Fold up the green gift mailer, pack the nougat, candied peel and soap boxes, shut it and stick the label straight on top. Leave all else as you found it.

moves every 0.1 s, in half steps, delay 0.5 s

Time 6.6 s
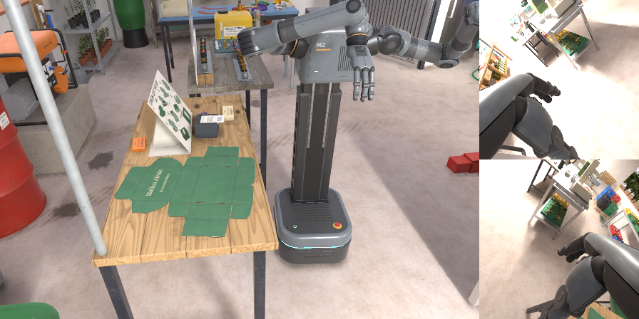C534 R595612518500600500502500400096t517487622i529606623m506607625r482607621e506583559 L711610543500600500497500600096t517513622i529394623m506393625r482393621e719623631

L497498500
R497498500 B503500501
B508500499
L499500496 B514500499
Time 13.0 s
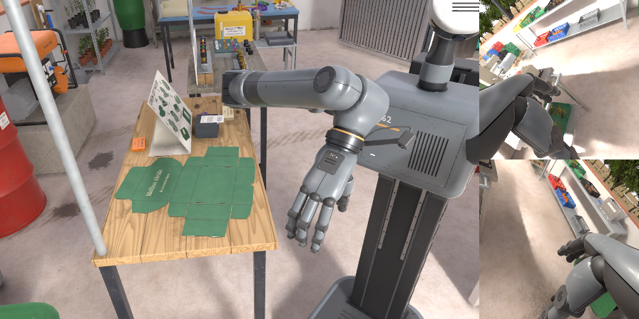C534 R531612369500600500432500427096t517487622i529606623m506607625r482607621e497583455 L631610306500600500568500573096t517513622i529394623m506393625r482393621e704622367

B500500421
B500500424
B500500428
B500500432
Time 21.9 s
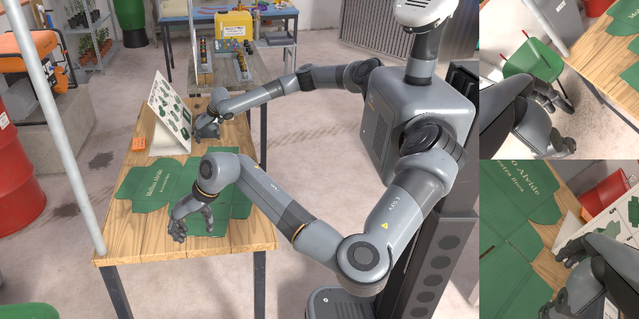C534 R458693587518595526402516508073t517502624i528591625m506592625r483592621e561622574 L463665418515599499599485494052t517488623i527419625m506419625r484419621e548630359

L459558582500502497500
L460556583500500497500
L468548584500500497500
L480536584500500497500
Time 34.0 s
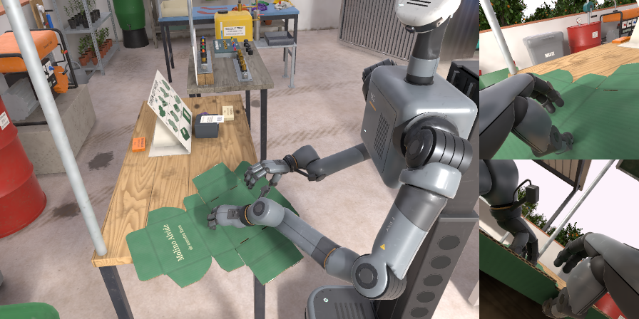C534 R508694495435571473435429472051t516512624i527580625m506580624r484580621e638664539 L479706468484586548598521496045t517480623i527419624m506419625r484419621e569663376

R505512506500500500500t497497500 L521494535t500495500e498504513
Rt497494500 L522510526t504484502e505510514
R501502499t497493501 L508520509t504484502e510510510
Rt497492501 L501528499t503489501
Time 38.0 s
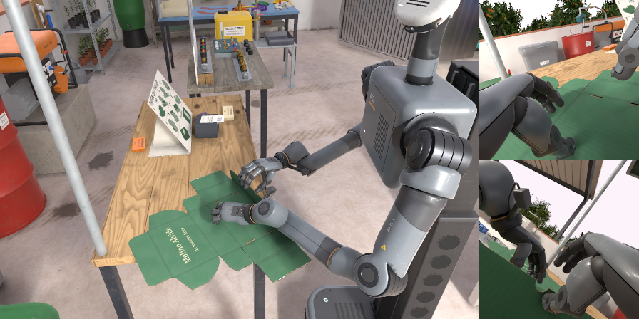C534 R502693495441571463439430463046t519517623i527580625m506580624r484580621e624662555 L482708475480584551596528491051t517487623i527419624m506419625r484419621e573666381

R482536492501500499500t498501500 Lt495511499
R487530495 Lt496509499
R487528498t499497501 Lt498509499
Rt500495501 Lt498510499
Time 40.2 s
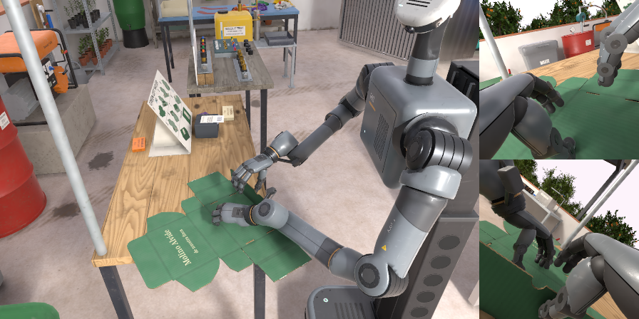C534 R500695497463590475426456450060t517504624i527580625m506580624r484580621e605650572 L483708474480584550596528491052t517488620i527419624m506419625r484419621e573666380

hold
R497502500 L499516501t499506501
Lt499506501
R496502501 Lt499505501
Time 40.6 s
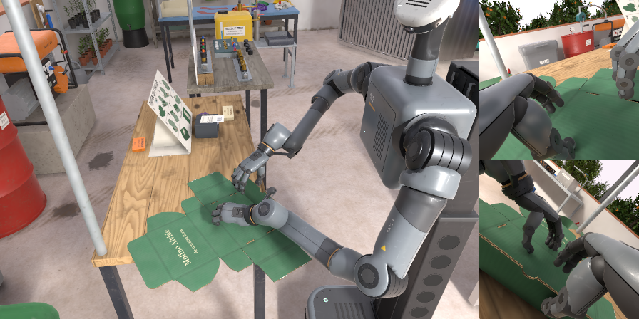C534 R500698502481597486423476441052t517512623i527580625m506580624r484580621e591632583 L482708474481584550596527491052t517487621i527419624m506419625r484419621e573666380

R493504501 Lt499504501
R491504502 Lt499504501
Lt499503501
hold
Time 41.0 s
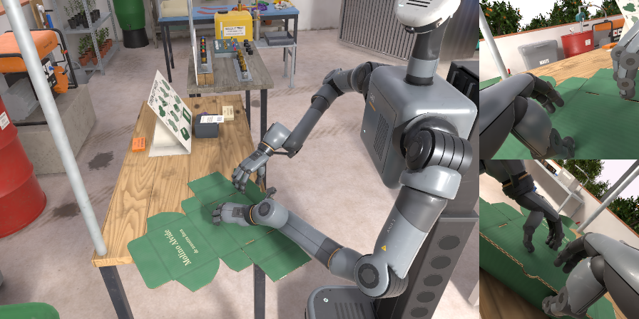C534 R501698502481597485423476441051t517513624i527580625m506580624r484580621e590631583 L483708474481584550596527491051t517486621i527419624m506419625r484419621e573666380

hold
Rt500497500i500504500m500504500r500504500 L499486493501496501500t499506501i500498500m500498500r500497500
Rt500490500i501510500m500510500r499510500 L498462480506494500500t499507502
Rt500484500i501514500m500515500r499514500 L495454453514488498500r500498500
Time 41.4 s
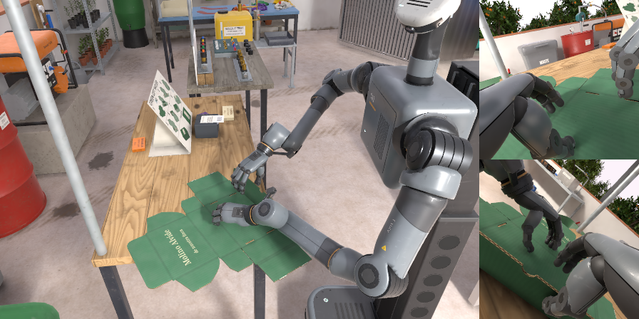C534 R500698502481597485423476441051t517513624i527580625m506580624r484580621e590632583 L483708474481584550596527491050t517486621i527419624m506419625r484419621e572666380

R503500497501500499500t500482500i502516500m500517500r499514500 L496470425521480494500t500500501e540494458
R513504491506500492500t500484498i502516499m500517500r498517500 L495484406527476491500
R520510484511502485500t500490498 L494490399529476490500
R522514480512502483500 L494494399529476490500
R522514480513500482500 L494496399529474490500
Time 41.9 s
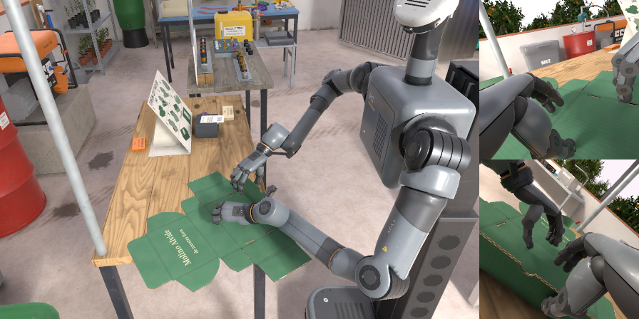C534 R499698503481597485423476441059t517509624i527585625m506584624r484585621e590632583 L482705473480584551596527493056t517490622i527418624m506417625r484417621e573666378

R523514481513500482500 L495498401529474490500
R523512481512500483500 L495502404529476493500
R513508488507500490500 L494508411530476497500
R504502496 L492516415531476498500
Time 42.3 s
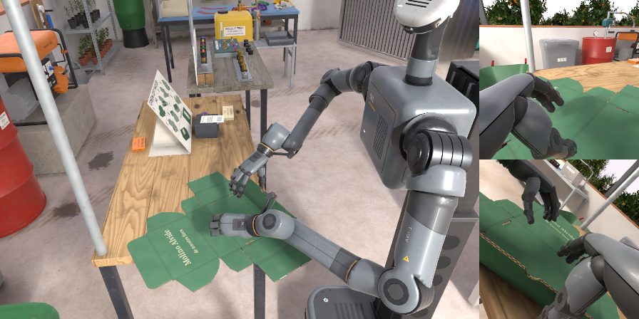C534 R503700500488599490421485441096t517488622i529606624m506606625r482606621e586631582 L481699452475573564597519516057t517490623i527417624m506417625r484416621e588664367

L493522416531476501500
R500502503 L493524419531476504500
R499516501 L495526421532476506500
R499532499 L494524426531478504500
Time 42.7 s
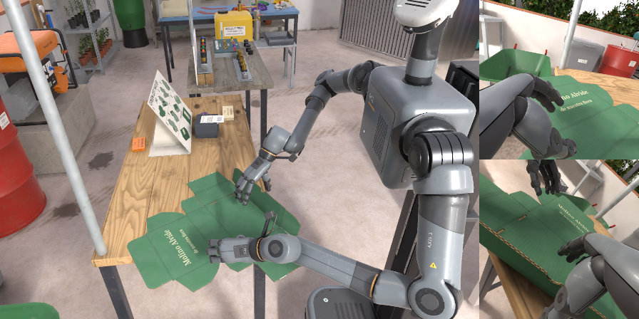C534 R507702497499600499420498441096t517487622i529606623m506607624r482607621e582632581 L480698433468562572594509534057t517490623i527417624m506417625r484416621e597664365

R499538499 L496516455518486502500
R500534500 L496506484
R500530500
R500526500 L501500501500500500500
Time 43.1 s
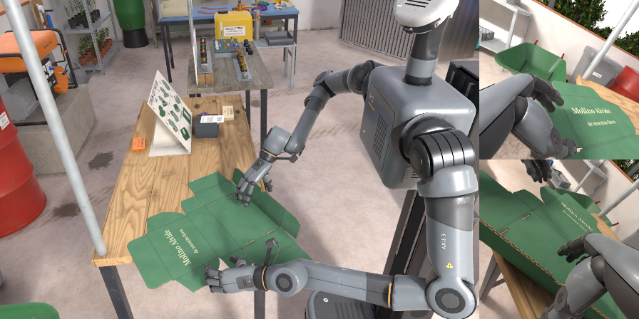C534 R508703497500600500420500441096t517487622i529606623m506607624r482607621e581632580 L479702415455543578586499551057t517490623i527417624m506417625r484416621e607667370

R503518500
R504516502502502496500m500502501
hold
hold
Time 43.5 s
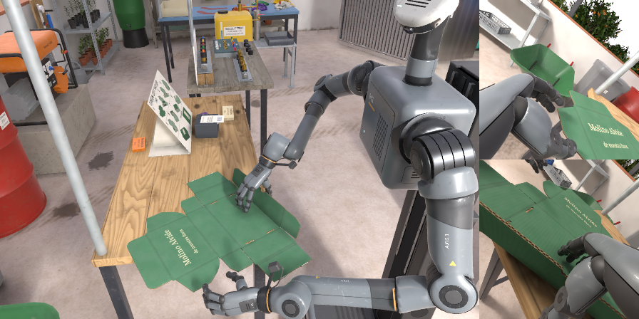C534 R508710497500600500420500440096t517487622i529606623m506607624r482607621e582637578 L477705405446531578581493559057t517490623i527417624m506417625r484416621e609669374

L497500500
L497500500
Rm500502501 L494502500
L491502502
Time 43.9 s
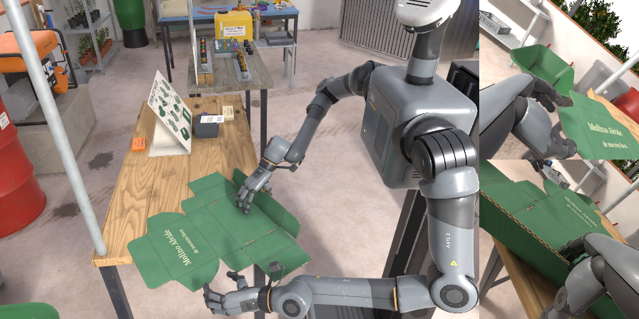C534 R508711496498600499419498441096t517487622i529606623m506607624r482607621e583638578 L478704405446531578581493559057t517490623i527417624m506417625r484416621e609669375

hold
Rm500502501
hold
hold
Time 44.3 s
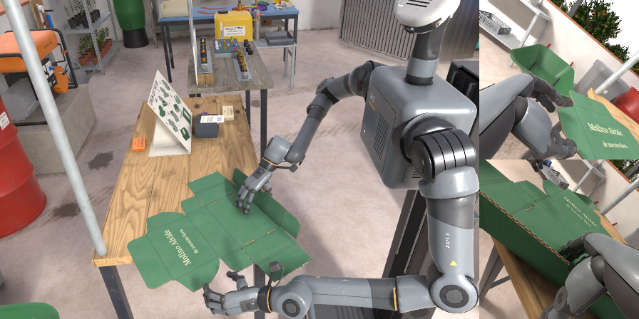C534 R508711496498600499419497441096t517487622i529606623m506607624r482607621e583638578 L478704405446531578581493559057t517490623i527417624m506417625r484416621e609669374

hold
Rm500503501
hold
hold
hold
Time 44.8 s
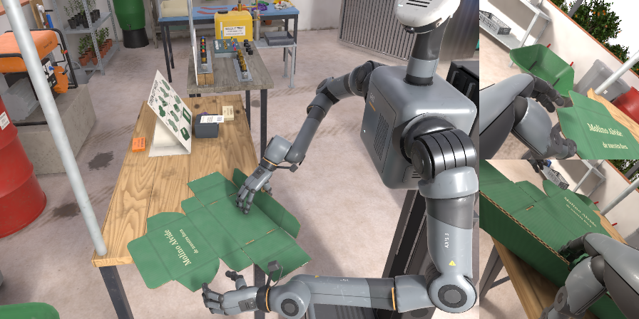C534 R508711496497600499419497441096t517487622i529606623m506607625r482607621e583638578 L477704405446531578581493559057t517490623i527417624m506417625r484416621e609669375

hold
hold
hold
Rm500504500
hold
hold
hold
Rm500504500
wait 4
Rm500504500
hold
hold
hold
R499518501 L466536493507516499500
R499522501 L437570485516530496500e372464436
L426580479519530496500e350464462
L432574492519526496500
Rm500505500 L441548519511516498500
Rm500506500 L450526546507508499500
L454514562
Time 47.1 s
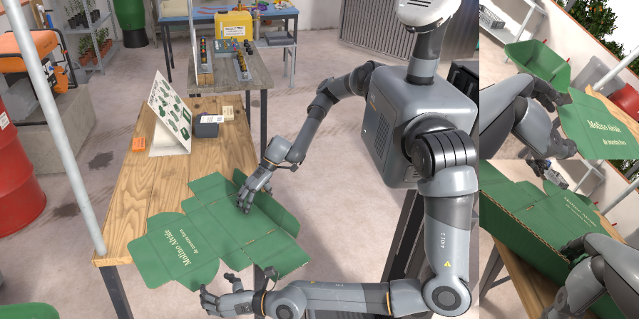C534 R508711497497600499419497441096t517487622i529606623m506608624r482607621e583638578 L473709405452528583585491552057t517490623i527417624m506417625r484416621e604668371

Rm500506501 L454506565
L455502563
L461498558497500500500
L473476536495502507500
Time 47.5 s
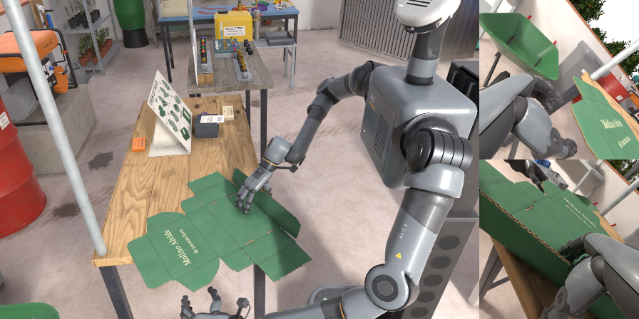C534 R508712496497600498419496441096t517487622i529606623m506606624r482607621e584638578 L461721407466518593592485536057t517490623i527417624m506417625r484416621e575662371

L488452514492502518500
Rm500499501 L499438501489502526500
Rm500497501 L506436503486504529500
Rm500495501 L508434506486506532500
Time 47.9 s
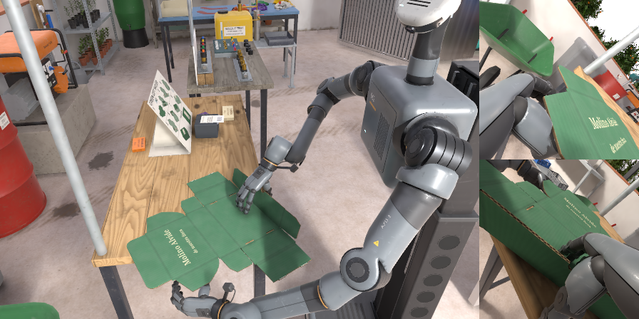C534 R508712496496600498419496441096t517487622i529606623m506610624r482607621e584638578 L452721420467517593592485535057t517490623i527417624m506417625r484416621e564663382

Rm500494502 L514432512489506532500
Rm500493502 L523432519495508527500
Rm500493502 L532436525498510518500
Rm500492502 L540446534502514509500t502500500
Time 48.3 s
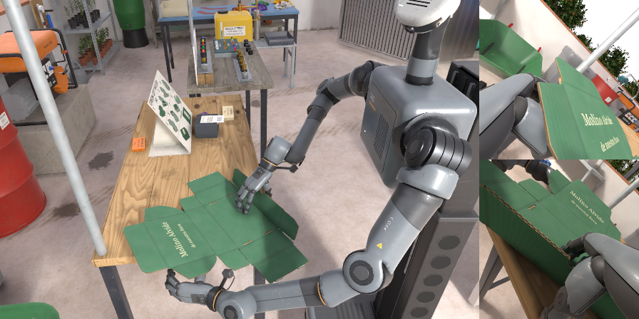C534 R507712496497600498419496441096t517487622i529606623m506613624r482607621e583638578 L450710424466518592594501534057t516490623i527417624m506417625r484416621e566663381

Rm500491503 L546458541506514497500t502501500
Rm500491503 L551470546502514490500
Rm500490503 L553478549495514486500t502503501
L553484552484514482500
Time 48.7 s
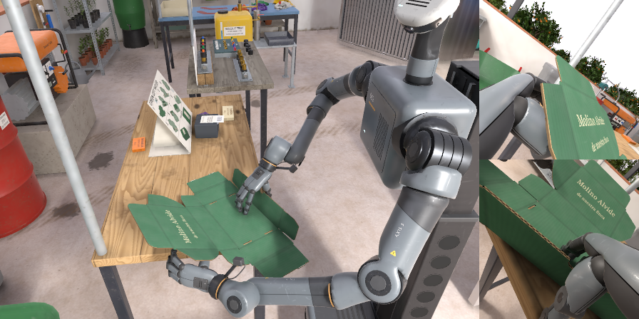C534 R507712496497600498419496441096t517487622i529606623m506612623r482607621e583639578 L455694427468518593593525527055t516489623i527417624m506417625r484416621e574665376

Rm500489503 L549488547478512482500t501504500
Rm500488503 L530496529485506487500
Rm500487503 L510500510t500505500
hold
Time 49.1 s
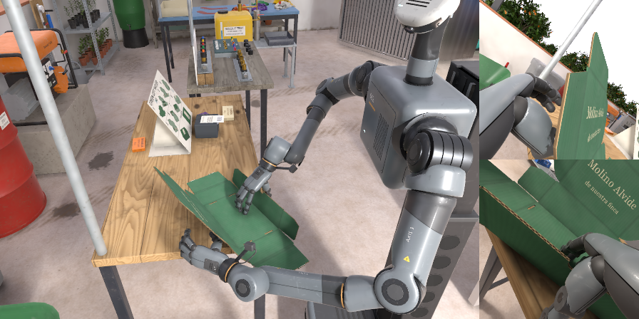C534 R507712496497600498419496441096t517487622i529606623m506611623r482607621e583638577 L465687435477518596596521519054t517488623i527417624m506417625r484416621e579664370

Rm500486503 Lt500505500
Rm500485503
R507518505
Rt501501500m500484503 Lt499504499
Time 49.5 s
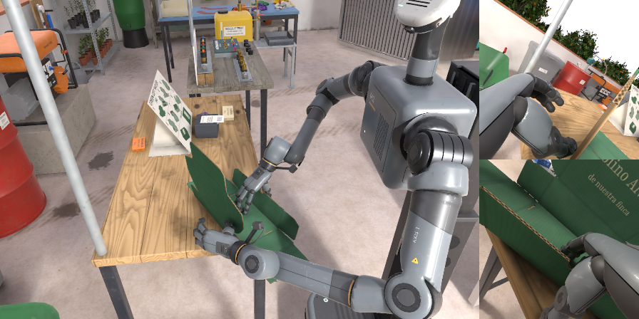C534 R507712496497600498419496441096t517487622i529606623m506611624r482607621e583639577 L474686443486530594599512511055t518489624i527417624m506417625r484416621e581658361

hold
hold
Rm500484503
Rm500483503 L503506506494500497500
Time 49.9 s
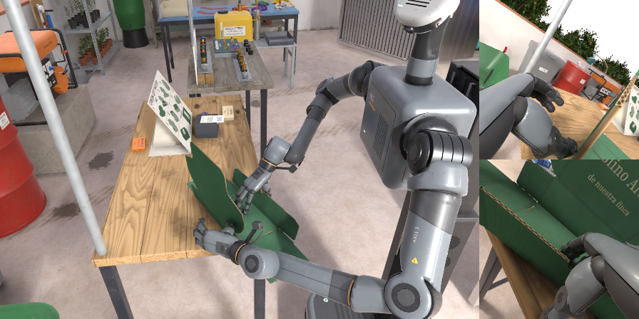C534 R507712496497600498420496441096t517487622i529606623m506610624r482607621e583639577 L474686443486530594599512511056t518490624i527417624m506417625r484416621e581658361

L508518520483500491500t499503500
L514532530474498486500
Rt500499500m500486503 L517540530472494488500
Rm500487503 L521542529473488492500
Rm500488503 L530536532473484498500
L537530534470482503500t500503501e542542537
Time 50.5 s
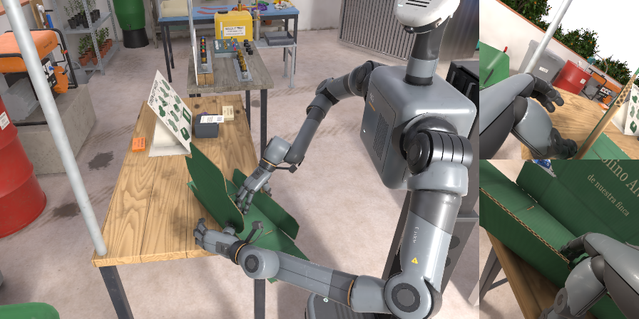C534 R507712496497600498420496441096t517488622i529606623m506608624r482607621e583639577 L474686443486532594599511511057t517491623i527417624m506417625r484416621e581657361

Rm500489502 L540524534470482509500
Rm500489502 L534522528476486509500
Rm500490502 L518522516486492505500t499504500
L504522507
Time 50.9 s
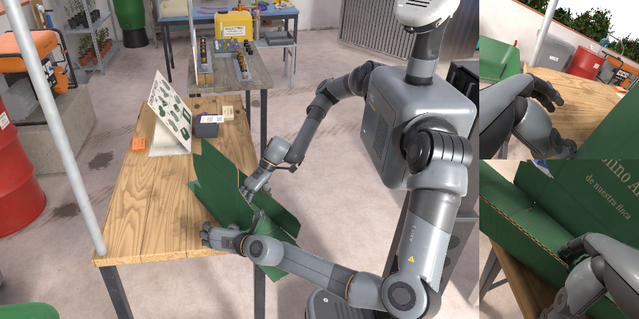C534 R507711496496600498420496441096t517487622i529606623m506604625r482607621e583639577 L477694449486550586599505514056t517490623i527417624m506417625r484416621e580657360

Rm500490502
Rm500490502 Lt498506499
Rm500491501 Lt497507499
Lt496508499
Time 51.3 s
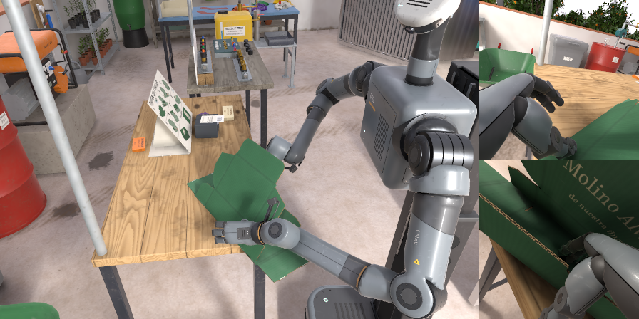C534 R507711496496600498420496441096t517487622i529606623m506605625r482607621e583639577 L485700454474565572596513524056t517489624i527417624m506417625r484416621e589665369

hold
Rm500491502 Lt496509500
Lt495509500
Rm500492502
Lt495510500
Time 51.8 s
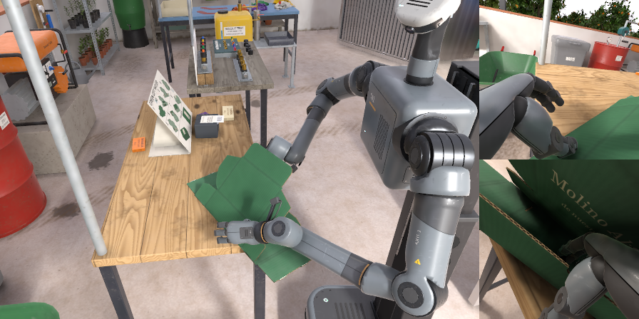C534 R507712496496600498420496441096t517487622i529606623m506606624r482607621e583639577 L485701455473566570596514524054t519488623i527417624m506417625r484416621e590666371

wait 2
Lt495511499
Rm500493502 Lt494511499
Rm500493503
hold
Lt494512499
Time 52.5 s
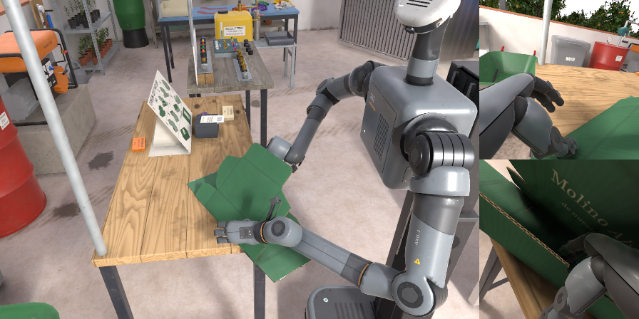C534 R507712496496600498420496441096t517487622i529606623m506606624r482607621e583639577 L485701455473566570596514524055t518488624i527417624m506417625r484416621e590666371

hold
Rm500493502
Lt494513499
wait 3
Lt494513498
Rm500494501
Lt494513498
Lt494513499
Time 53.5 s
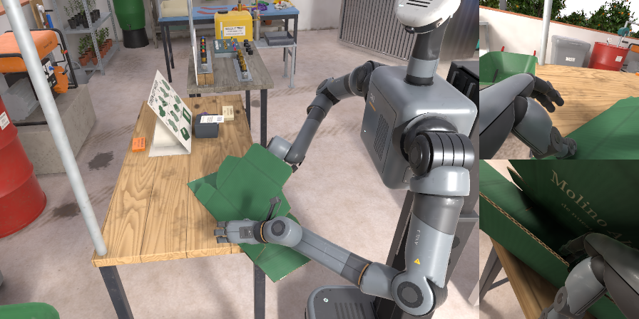C534 R507711496496600498420496441096t517487622i529606623m506606625r482607621e583639578 L485701455472566570596514525055t517489624i527417624m506417625r484416621e590667371

hold
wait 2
Lt495512498
Lt495511498
Rm500494503
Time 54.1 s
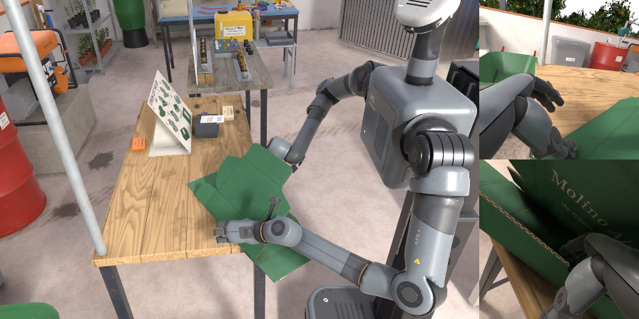C534 R507712496497600498420496441096t517487622i529606623m506607624r482607621e583639578 L485701455472566570596514525056t517490623i527417624m506417625r484416621e590667371

L501514501t495509499
L506524503t495508499
L507532505t495507499
Rm500494502 L507532505t495507499
Lt494507499
Lt493508499
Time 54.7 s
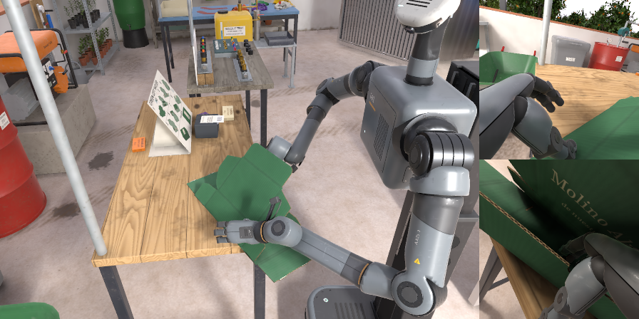C534 R507712496497600498420496441096t517487622i529606623m506607624r482607621e583639578 L485701455472566570596514525057t517490623i527417624m506417625r484416621e590667371

L498524504
Lt492509500
Lt491510500
hold
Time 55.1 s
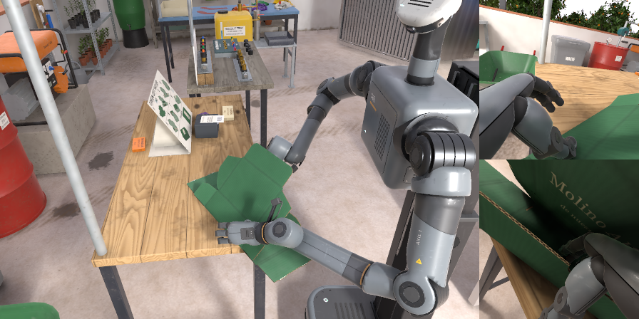C534 R507711496496600498419496441096t517487622i529606623m506607625r482607621e583639578 L486702455473565571596514524053t519487622i527417624m506417625r484416621e591667372

Lt491510500
Rm500494501 Lt490511500
hold
L500512503
L500494503
L493484495503500500500t491512499
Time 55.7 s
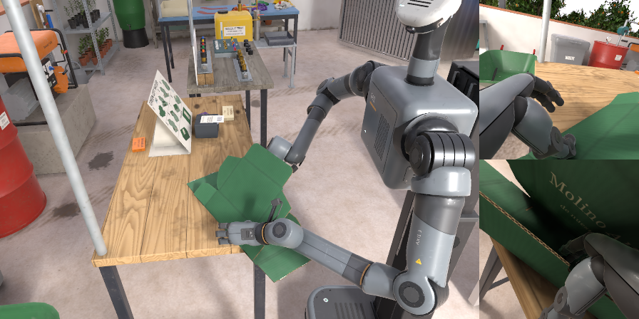C534 R507711496496600498419496441096t517487622i529606623m506607625r482607621e583639578 L486703456473566571596513524051t519484621i527417624m506417625r484416621e591667372

L480484481513504496500
L467490470521508494500t498509499
Rm500494503 L462494467526512495500t501504500
Rm500493503 L466498469524514500500t503502501
L470502471522516504500t504500501
L474504475524514505500t504500500
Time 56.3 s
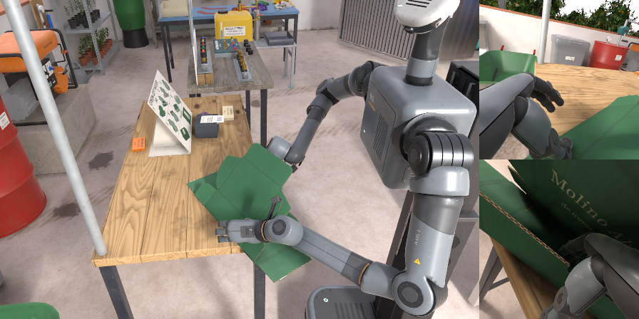C534 R507712496497600498420496441096t517487622i529606623m506607624r482607621e583639578 L486701456473565571596513524054t512488621i527417624m506417625r484416621e590666370

L477508478524512508500t504497501
L477510481522512509500t503495502
Rm500494502 L480512481521510511500
L484508485517508509500
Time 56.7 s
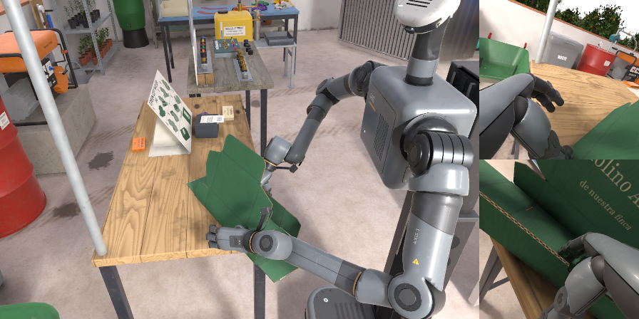C534 R507711496497600498420496441096t517487622i529606623m506607625r482607621e583639578 L480698450482553583598507518062t511495620i527417624m506417625r484416621e584661364

L490506493510504505500t500499501
hold
hold
L499502501
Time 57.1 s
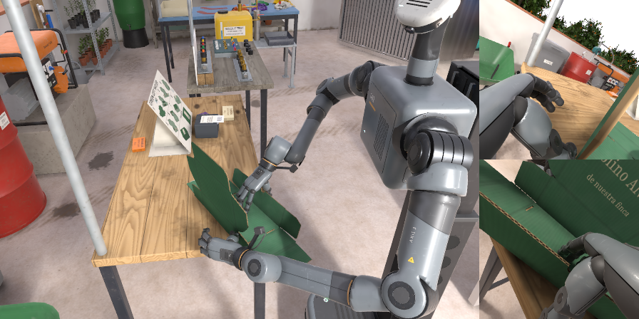C534 R507711496496600498420496441096t517487622i529606623m506607625r482607621e583639578 L475698445488537592599510509059t516493622i527417624m506417625r484416621e580660364

hold
hold
L499504501
Rm500495502
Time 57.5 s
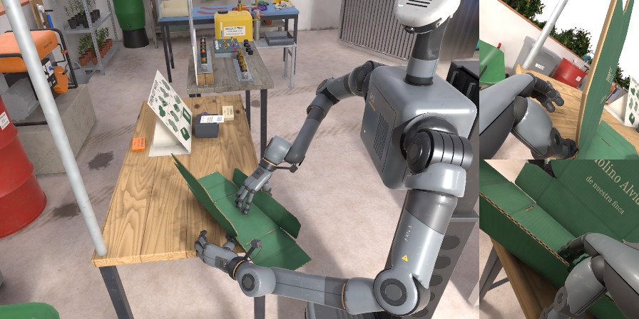C534 R507711496496600498420496441096t517487622i529606623m506607625r482607621e583639578 L473699443490528595599514506057t517490623i527417624m506417625r484416621e578661367

L499504501
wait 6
Rm500495501
hold
L496504498499506501500
Rm500495502 L492504497497518508500
L490504490497526511500
L494508479497524508500
L501508466497516506500
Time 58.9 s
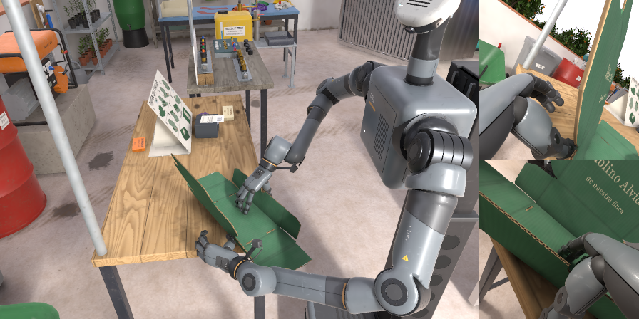C534 R507712496496600498420496441096t517487622i529606623m506607625r482607621e583639578 L474699443490529595599514506056t517490624i527417624m506417625r484416621e578661367

L509508454497506500500e505488482
Rm500495503 L516504447493496495500e528488469
L522496444486488494500
L525488444482482492500
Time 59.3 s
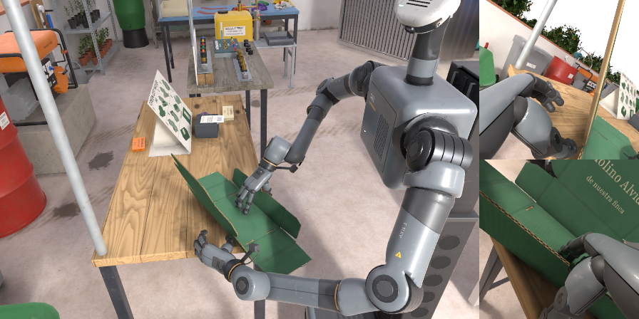C534 R507712496497600498420496441096t517487622i529606623m506607624r482607621e583639578 L473700441501530595598520493056t517490624i527417624m506417625r484416621e570657365

L525482444478476491500
L526480449475474491500
L526480454473474492500
L524486461475474491500
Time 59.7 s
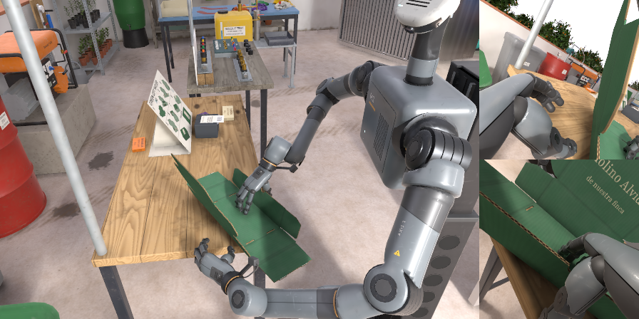C534 R507712496497600498420496441096t517487622i529606623m506607624r482607621e583638578 L475701433504533594597520489056t517490624i527417624m506417625r484416621e572655362

L522494471478472491500
Rm500495501 L522498480478472491500
L522502485479470489500
L520504487479470489500
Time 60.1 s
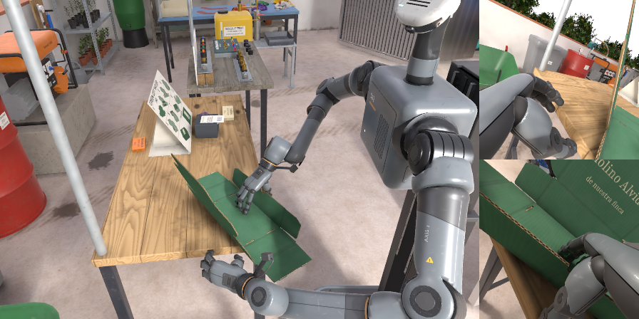C534 R507711496496600498420496441096t517487622i529606623m506607625r482607621e583638578 L481698421491548587599513503056t517490624i527417624m506417625r484416621e586648350

L522504488479470489500e517494495
L519504491483476491500e507494496
Rm500495502 L509504495490488495500e503498500
L500504500497496497500e500500500
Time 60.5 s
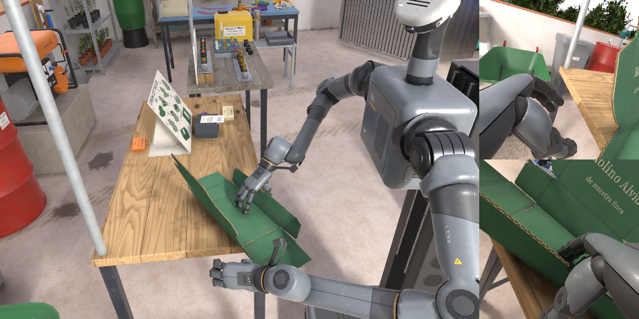C534 R507711496496600498420496441096t517487622i529606623m506607625r482607621e583638578 L487696413478564574597508522056t517490624i527417624m506417625r484416621e596643344

Le499502501
hold
hold
Rm500495503 L497502500
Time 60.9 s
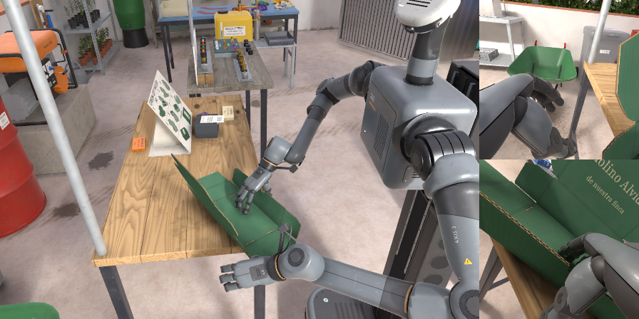C534 R507712496497600498420496441096t517487622i529606623m506607624r482607621e583638577 L492696410469576557591506542056t517490624i527417624m506417625r484416621e601641344

hold
hold
hold
hold
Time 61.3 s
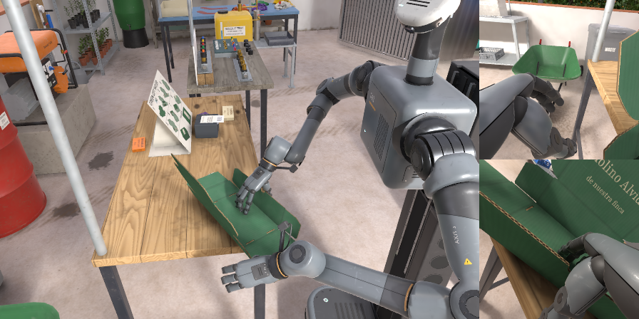C534 R507711496496600498420496441096t517487622i529606623m506607625r482607621e583638577 L492697410469576557590505543056t517490624i527417624m506417625r484416621e601642344

R504480504t500509502i499494501m500495501r500498500 L523478525496504498500
R503438506t500515502i499488501m500491500r501492500 L550456552494508497500
R494410505t499517502i499486501m500490499r501489500 L562450568490510495500
R495414513501502499500t499513500i499488500m500491499r501489499 L559456576487510495500e478488493
R483432529499508501500t500511500i499488500m500489499r501489500 L550468584483512491500e457510507
R468454545497514503500t500511500i499489500m500489500r501489500 L544480592481512488500e442536526
R455476563497520506500t500514500i499488500m500488500r501488500 L540486599479512486500e432556544
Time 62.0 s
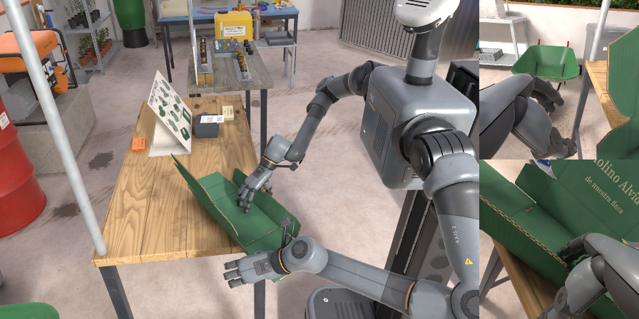C534 R508708496499600499419498441094t517491623i529601625m506603626r482605621e583637578 L495694413471577556591505541056t517490624i527417624m506417625r484416621e601641343

R449492577497524508500t500512500i499488500m500488500r501488500 L537490599478510488500e424566562
R446496583497524508500i500495500m500488500r501488500 L531496602478508488500e418570582
R446496583497524508500t500501500i500496500m500495500r500495500 L524502603479506486500e417566599
R446496583497524508500t500501500m500495500r500495500 L514512604482506487500e421556609
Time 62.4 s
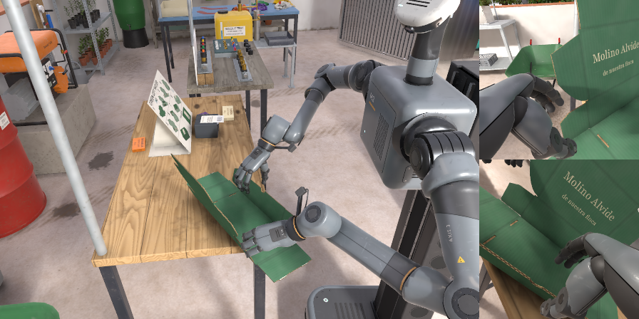C534 R505692501498600499417498444061t517509624i527584625m506590625r484590621e582626583 L508686430479584549594504533056t517490624i527417624m506417625r484416621e597639342

R450500576497524508500t500502499i500496499m500499499r500496500 L507518605482504487500e427544616
R468498548497514506500t501511497i499493498m500496499 L506518606483502488500e436532622
R489500518t500502500i500499500m500499500 L505524599486500488500e450520614
Rt500506499i500497500m500498500 L502552561492500494500e480512564
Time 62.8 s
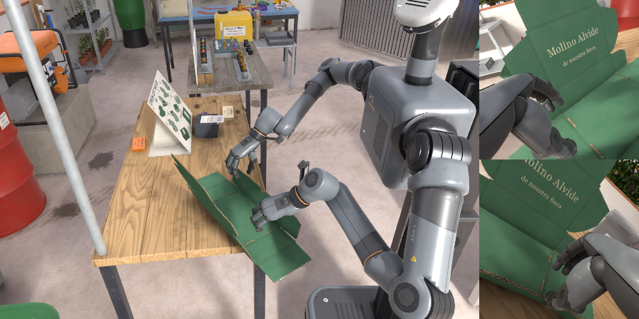C534 R493689517493600497409492460035t517522624i526573625m506575625r485575621e585621585 L515684451489593536596500527056t517490624i527417624m506417625r484416621e581653355

Rt499495501i500504501 L502578520e507508513
L501582499e517506489
L500574494501500499500
L500562497
